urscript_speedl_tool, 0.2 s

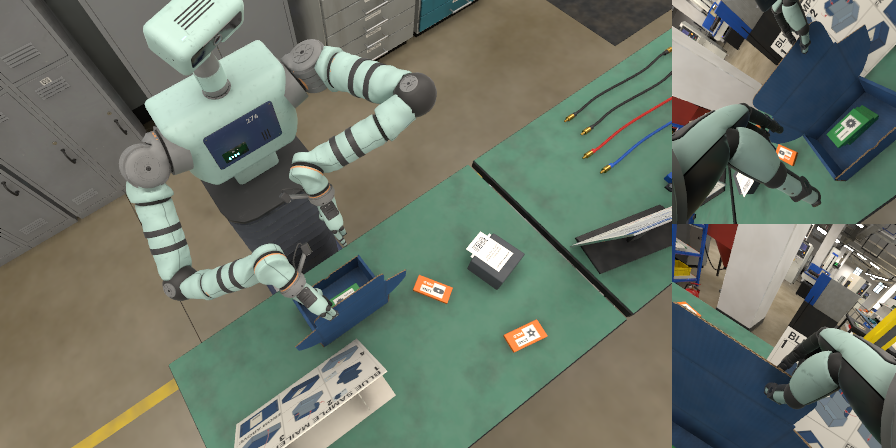R -119 1027 271, 35 94 3, 55 -17 -82, 7, tips 13 25 104, 14 52 105, 5 36 62. L -110 1008 472, 1 100 9, -56 -7 83, 54, tips 13 6 105, 13 -84 105, 5 -37 62. Base. Camera 1320, -10 90 44, 99 11 0

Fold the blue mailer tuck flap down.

speedl(in_tool([-0.017, -0.009, 0.046, 0.00, 0.00, 0.00]), a=5) # right
rq_move(238) # right
set_thumb([-0.003, 0.001, 0.005]) # right
set_index([-0.001, -0.004, 0.004]) # right
set_middle([0.000, 0.000, 0.000]) # right
speedl(in_tool([-0.001, 0.002, 0.000, 0.00, 0.00, 0.00]), a=5) # left
rq_move(85) # left
set_thumb([0.000, 0.000, 0.000]) # left
set_index([0.000, 0.000, 0.000]) # left
set_middle([0.000, 0.000, 0.000]) # left
set_base([0.000, 0.000, 0.00])
